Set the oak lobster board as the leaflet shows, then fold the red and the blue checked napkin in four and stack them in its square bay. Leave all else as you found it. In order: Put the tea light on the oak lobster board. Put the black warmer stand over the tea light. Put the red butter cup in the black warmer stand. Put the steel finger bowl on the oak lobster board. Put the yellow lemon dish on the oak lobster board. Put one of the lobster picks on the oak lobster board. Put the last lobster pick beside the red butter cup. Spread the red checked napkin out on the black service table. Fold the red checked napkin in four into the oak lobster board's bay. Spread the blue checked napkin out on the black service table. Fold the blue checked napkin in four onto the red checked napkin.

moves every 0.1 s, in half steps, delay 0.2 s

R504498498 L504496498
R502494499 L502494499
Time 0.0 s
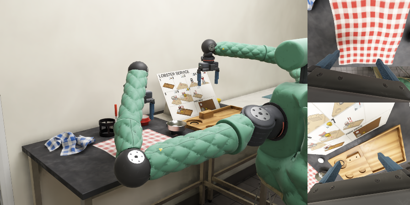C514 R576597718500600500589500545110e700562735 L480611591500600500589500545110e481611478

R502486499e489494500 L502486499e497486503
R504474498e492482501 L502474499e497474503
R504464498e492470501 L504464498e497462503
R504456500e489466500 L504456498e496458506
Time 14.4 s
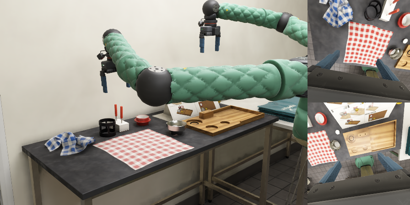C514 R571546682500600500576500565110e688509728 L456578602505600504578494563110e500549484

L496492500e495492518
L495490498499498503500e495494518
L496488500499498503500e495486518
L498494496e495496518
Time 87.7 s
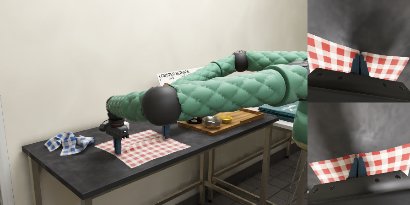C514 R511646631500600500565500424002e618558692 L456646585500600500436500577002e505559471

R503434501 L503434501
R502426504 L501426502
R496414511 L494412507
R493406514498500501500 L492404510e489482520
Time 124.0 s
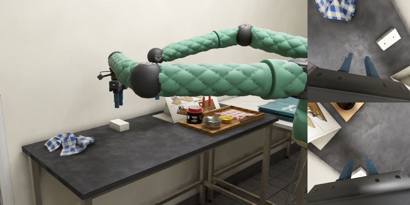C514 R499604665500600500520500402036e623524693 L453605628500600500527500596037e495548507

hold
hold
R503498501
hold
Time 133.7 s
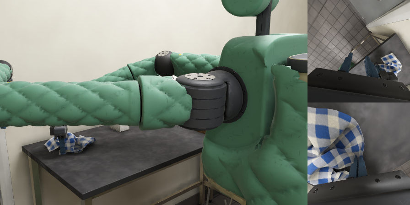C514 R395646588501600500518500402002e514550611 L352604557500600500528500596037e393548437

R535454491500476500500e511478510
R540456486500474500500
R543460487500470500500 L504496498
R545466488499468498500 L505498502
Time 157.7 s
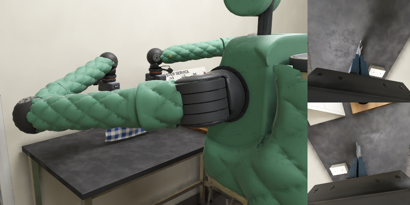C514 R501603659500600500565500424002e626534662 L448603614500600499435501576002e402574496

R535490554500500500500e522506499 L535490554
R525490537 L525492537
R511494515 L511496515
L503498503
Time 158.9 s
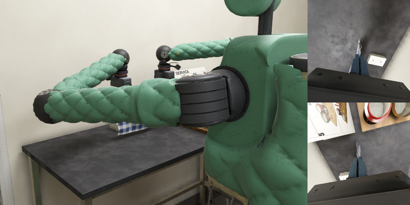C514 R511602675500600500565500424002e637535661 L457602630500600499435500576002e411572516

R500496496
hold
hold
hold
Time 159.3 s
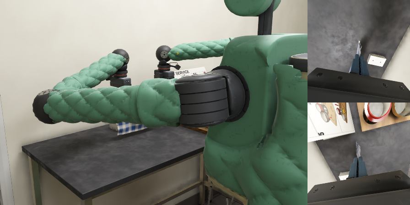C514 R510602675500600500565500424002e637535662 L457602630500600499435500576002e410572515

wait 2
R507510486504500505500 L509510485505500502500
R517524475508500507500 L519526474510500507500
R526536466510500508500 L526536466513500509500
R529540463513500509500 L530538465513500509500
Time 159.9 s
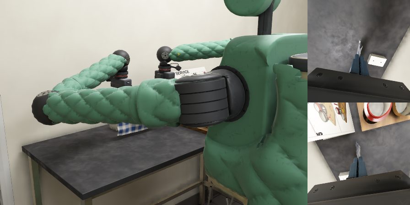C514 R511604674498600502565503424002e638535661 L458604628499600501435498576002e410573514

R532546459517500514500 L532544459517500512500
R536548458519500518500 L535550456521500517500
R537546455522500519500e551526490 L538548452522500519500e492528468
R538546452522500521500e548526489 L540546451522500519500e494526472
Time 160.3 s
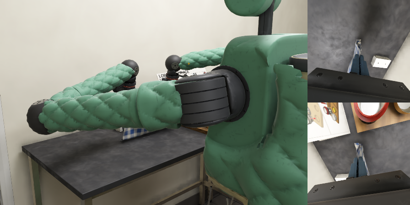C514 R518614666489599513564517425002e648540660 L465613620489599513436483575002e408579507

R541546449522500521500 L540546451522500521500e504554474
R540544451522500519500 L540546453522500519500e521602473
R538544452522500519500 L539548454522500519500e534632467
R540548451524500520500 L538548452524500520500e540632462
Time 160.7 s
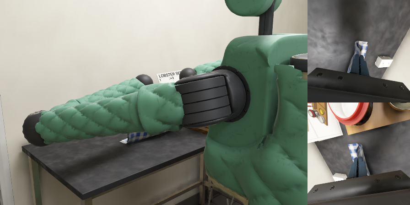C514 R527624656475592529560538430002e661545657 L474624611475592529440462570002e406586500

R535542456522500519500 L535542456522500519500e537606466
R529534463518500516500 L531534462518500516500e531580471
R528534465517500514500 L530534465518500516500e529570472
R527532468515500513500 L526534466516500515500e529562472
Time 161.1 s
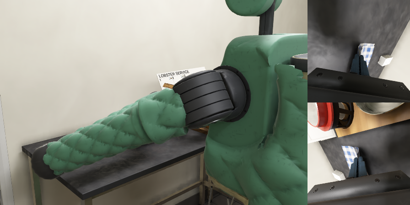C514 R534633647462582543554557438002e671553654 L481633601464583543446444563002e413611492

R524528470514500511500 L524530470515500513500e525554473
R521522473514500511500 L522524475513500509500e526552475
R510512484 L510514484507500506500e521536484
R503502492
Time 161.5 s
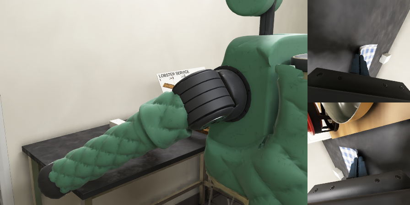C514 R540641640455573552548568445002e677560651 L487641595456573552452432555002e419625485

L499498498501500502500
hold
hold
hold
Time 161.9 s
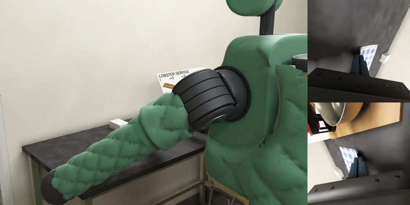C514 R541642639454571553546570446002e678562651 L488642594455571553454430554002e421630483

R500496496500500500520 L501496497502500499520
hold
L498498496500500500500
hold
R501496497 L501496497
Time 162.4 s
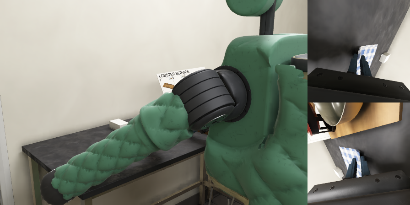C514 R541642639454571553546570446022e678562651 L488642594455571554453430554021e421630483

R508484490 L510484489e512516501
R515470480 L517470479500500500503e526534499
R504466485500492496503 L519466483495508502500e528536503
R485470496498480490506 L515470495491518504504e522524505
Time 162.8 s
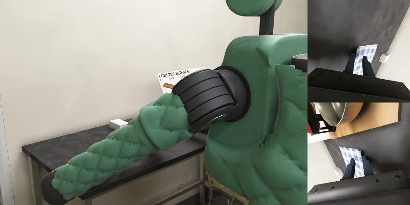C514 R542641639454571553546570446022e679562650 L489641593455571554453430554022e422631483

R467478510495472485500 L510478508487524506500e507500515
R457484517494468483504 L505482515484526507503
R453484521492468482500 L504482518484528507500
R454482521492466482504 L506482519483530506504
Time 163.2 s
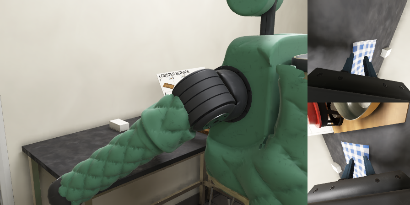C514 R539635638452575546557566451028e679557650 L492635592459574554462433563029e426635484

R455482518494466481500 L507482516483530506500
R455482518494466483503 L509480516483530506504e483460530
R455482518493466484500 L507482516484530507500
R458484519492466482504 L507484516482530508504
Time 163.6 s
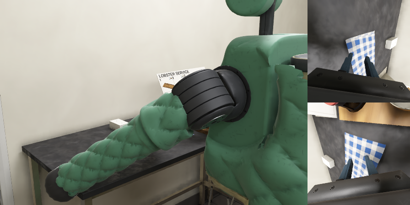C514 R529632643454584530576554465036e672550653 L493632597467579552480440578036e423629489

R459484516494466481500e434464519 L507486516481530506500
R462486513494468483504 L509486516483528506503
R463486510494468483500 L510486513485528505500
R466488507494466481503 L513488514483530506504e493466529
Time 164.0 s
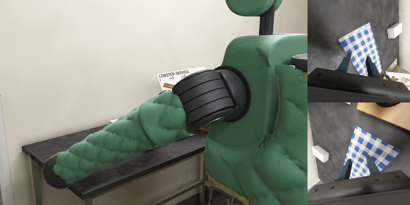C514 R520630647460591514589542483043e662543657 L495629601473584548502451587044e420621496

R465488505494466481500 L513490514483530506500e495464533
R466490502494466481503 L516490515483530506500
R464494499494468483500 L518492516483528506500
R461494496494468483503 L523492518483530506505
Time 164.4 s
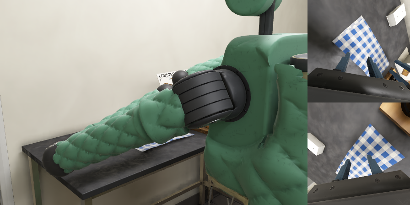C514 R512627650471596501596529505050e649537660 L498627605479588542524463590051e418613502

R462496489494466481500 L528496518484530507500
R464498483494466481503e411498507 L531500519484530507503
R469500479494468483500e412502505 L532502518483528506500
R471502474494466483503e413502502 L533504516483530506503
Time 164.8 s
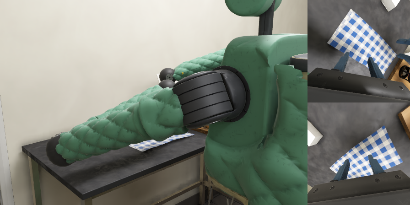C514 R504627649485598491595517528056e634536662 L502626609483592534545476586056e420608511

R474504472494466481500 L533504516483530506500e511458548
R475504474494468481500 L535506515483528506500e506438552
R474502477494470483500 L531502515484526507500e511448550
R479502479496474486500 L527502512487522506500e517476538
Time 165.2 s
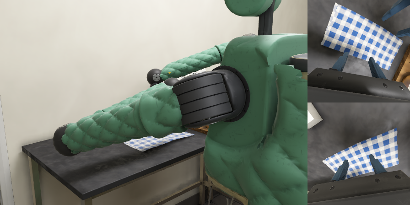C514 R498628645502599484586506550062e617535662 L509628613485596525564490576062e423602521

R487500486497484493500 L518500505492514501500
R495498494498494496503 L506498499496506500503
hold
R500496496
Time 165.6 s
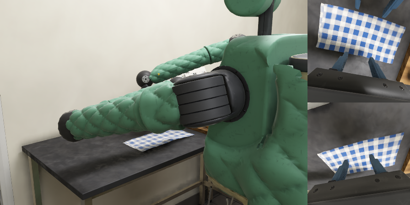C514 R493629641515597482576501565062e606535662 L515629616485597518575499566062e426594530

hold
hold
R501514497 L498514501
R505532496 L497534503
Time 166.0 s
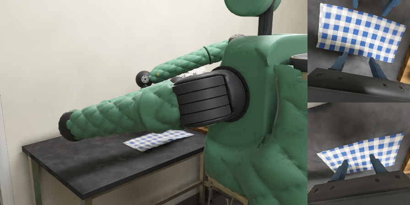C514 R493629641515597482576500565065e605535661 L515629616485597518576500565065e426594530

R506550495502502499500 L495550504503502501500
R506554495 L494556505
R506550493 L495550504
R503536497501502502500 L499536503
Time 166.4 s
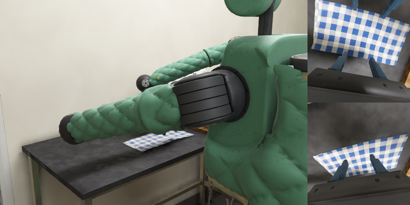C514 R494636641515597482576500565065e604538662 L514636617485597518576500565065e426597528

R503524497e487518499 L499524498e503508497
R503516497 L499516498
L499506498500500500497
R498502496500500500497 L501500497500500500509
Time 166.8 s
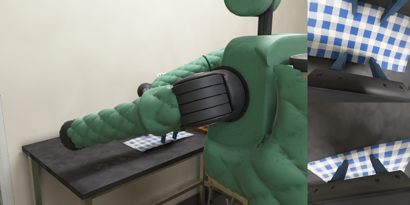C514 R495645641515597482577500564065e604543662 L514645618485597519576500565065e427601527

R499502498
hold
hold
hold
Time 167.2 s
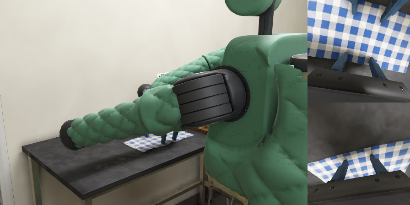C514 R495646640515597482577500564063e603543662 L514646618484597519576500565064e427601527

hold
R501502497500500500490 L501502497500500500490
R502502495500500500490 L500502496500500500490
R502502495500500500490 L500504496500500500490
R504502494500500500490 L502504495500500500490
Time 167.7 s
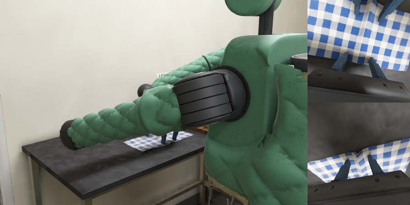C514 R495646640515597482577500564053e603543662 L514646618484597518576500565054e427601527

R504502494500500500490 L502504495500500500490
R504502494500500500490 L502504495500500500490
R503502497500500500490 L502504495500500500490
R503502497499500498490 L502504495500500500490
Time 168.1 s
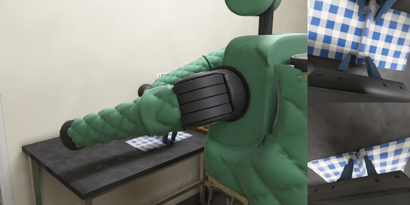C514 R495646640514597482577500564033e604543662 L514646618484597519576500565035e427601527

R504502494499500498490 L502504495499500498490
R504502494502500499490 L502504495499500498490
R502502495502500499493 L502504495500500500490
R502502495500500500493 L502502495500500500493
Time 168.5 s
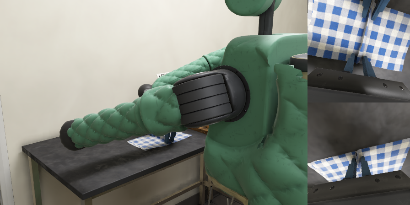C514 R496646640515597482577500564014e604543662 L514646617485597519576500565016e427602527

R502500495 L502502495500500500493
R504498494 L502500495
R504496494500500500495 L504496494500500500495
R502494495
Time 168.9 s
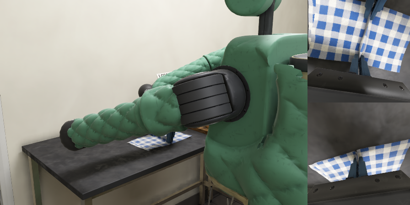C514 R496646639515597482577500564004e604543662 L515646617484597519576500565005e427602527

hold
hold
hold
R501476497 L501476497
R501456497 L501454497
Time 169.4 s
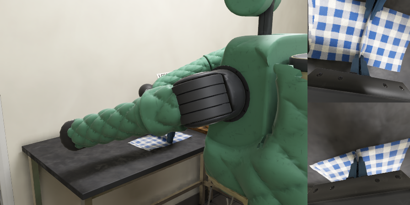C514 R496645639515597482577500564003e605543662 L515646617484597519576500565003e427602527

R501434497 L501432497
R501418497e498468496 L500420496e493462514
R499408498e500460496 L501410497e494448520
R502410499e503466497 L504410498e487418524
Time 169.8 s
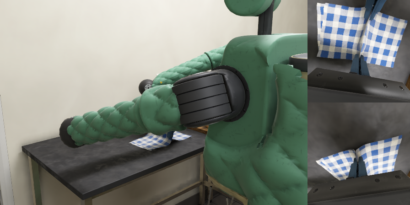C514 R497638639514597482577500564003e607539662 L515638617484597519576500565003e427598528

R507412501e507472497 L507412501e490408526
R512410503e512470497 L512410503e490394526
R518410505e515470495 L520408504e502410528
R523402507499498498500e522468495 L523400507e509404529
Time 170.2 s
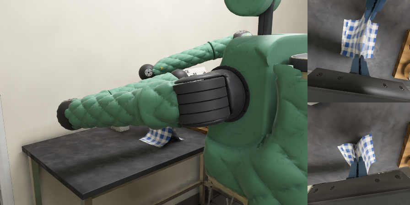C514 R497618639514597482577500564003e611529661 L516619617484597519576500565003e424581533

R528400509e524468494 L528400509e514400531
R531398510e528470494 L534396511499500498500e519414533
R534398511e530470493 L536398512e527432532
R534400513e529470491 L537398514e528406527
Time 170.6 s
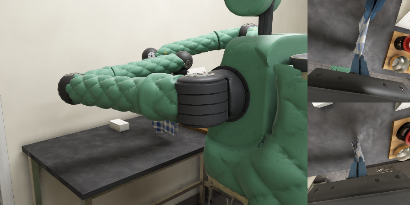C514 R502598641515597482576500565003e618521660 L521598619484597519576500565003e426559540

R534404513e526472490 L534402513e530406524
R533410509501498497500e521476493 L533410509e532412516
R525430506e511484495 L525430506e524420509
R515456504e501492497 L515454504e517448503
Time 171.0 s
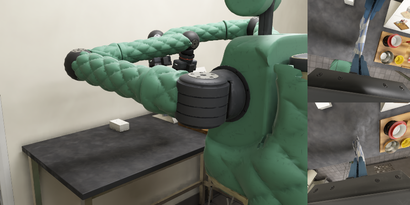C514 R510578645515597482576500565003e628513657 L529577622485597518576500565003e432539545

R504476500 L505474502
R499490498
R497496497500500500500
hold
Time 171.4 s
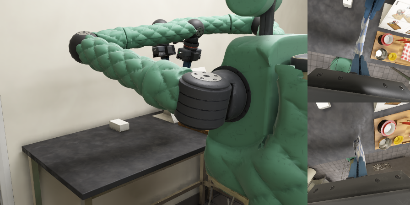C514 R514567646516597482576499565003e631509656 L533567624485597518576500565003e436526546

hold
R503496497
hold
hold
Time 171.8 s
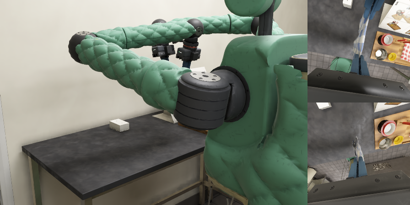C514 R513567646516597482576500565003e631509656 L532567624485597518576500565003e436526546

hold
hold
hold
hold
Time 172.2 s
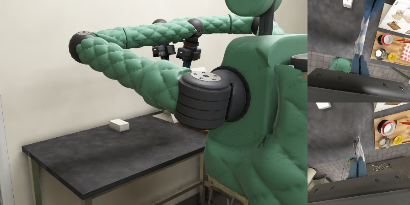C514 R514567646516597482576500565003e631509656 L532567624485597518576500565003e436526546

hold
hold
hold
hold
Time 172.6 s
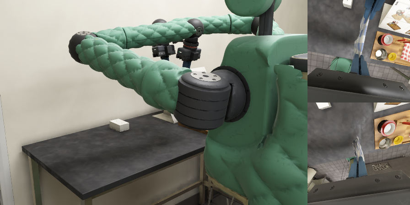C514 R514567646516597482576500565003e631509656 L532567624485597518576500565003e436526546

hold
hold
hold
hold
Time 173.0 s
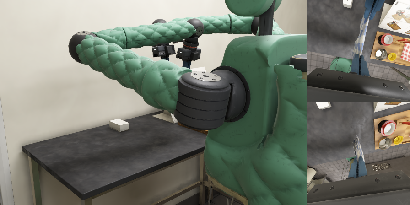C514 R514567646516597482576500565003e631509656 L532567624485597518576500565003e436526546

hold
hold
hold
hold
B500497500
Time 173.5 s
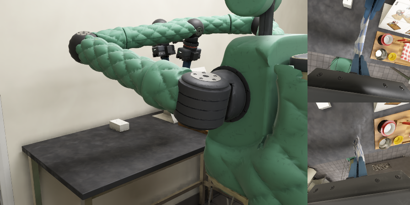C514 R514567646516597482576500565003e631509656 L532567624485597518576500565003e436526546

B500493500
B499488501
L504498498 B499482501
B499477500
